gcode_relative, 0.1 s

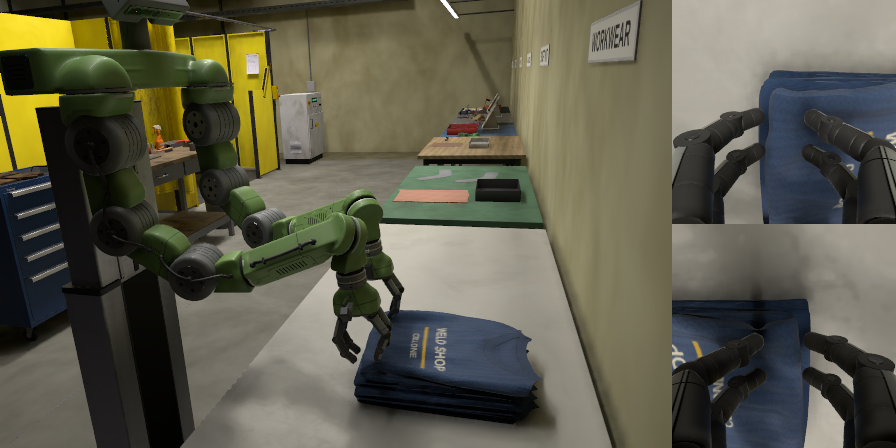R 559 -116 906, 15 1 -99, -99 -3 -15, 34, tips 19 -25 146, 18 25 146, -18 25 147, -18 -25 147. L 551 70 906, 14 1 -99, 99 4 14, 34, tips 19 25 146, 18 -25 147, -18 -25 147, -18 25 146. Base. Camera 784 -1011 1448, -28 92 -28, 96 28 -5

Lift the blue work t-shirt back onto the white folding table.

T1 G91 G1 X-0.6 Y-0.5 Z-3.9 A0.0 B0.5 C0.0 S34.5
T2 G91 G1 X0.0 Y-0.9 Z-4.4 A0.0 B0.0 C0.0 S35.0
